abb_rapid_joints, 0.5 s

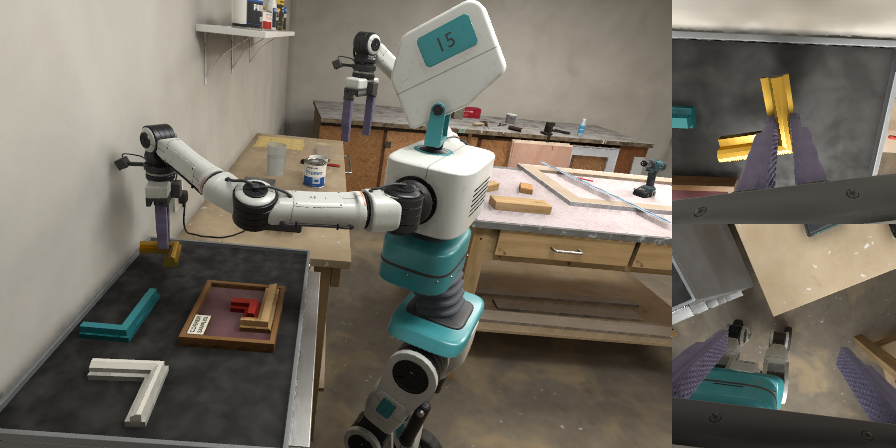R joints 128 29 -79 91 128 -115 75, 353 -120 312, 0 0 -100, 0 -100 0, 128. L joints 89 45 -69 54 -103 106 -132, 572 432 75, 0 0 -100, 65 -76 0, 15. Torso joints 389. Base. Camera -257 1118 592, 43 -82 -39, -86 -50 10
T_ROB_R: MoveAbsJ [128.4,28.6,-79.2,91.3,127.9,-115.3,74.9], vmax, fine, tool0;
T_ROB_R: g_MoveTo 128.0;
T_ROB_L: MoveAbsJ [88.9,45.2,-68.8,54.0,-103.0,105.8,-132.3], vmax, fine, tool0;
T_ROB_L: g_MoveTo 15.1;
Set_torso [388.8];
Set_base [0.0,0.0,0.0];

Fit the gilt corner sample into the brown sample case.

T_ROB_R: MoveAbsJ [128.5,28.5,-79.1,91.3,128.0,-115.2,75.0], vmax, fine, tool0;
T_ROB_L: MoveAbsJ [88.4,49.7,-67.5,61.0,-101.7,108.0,-119.6], vmax, fine, tool0;
T_ROB_L: g_MoveTo 0.1;
Set_base [-0.1,0.0,0.0];
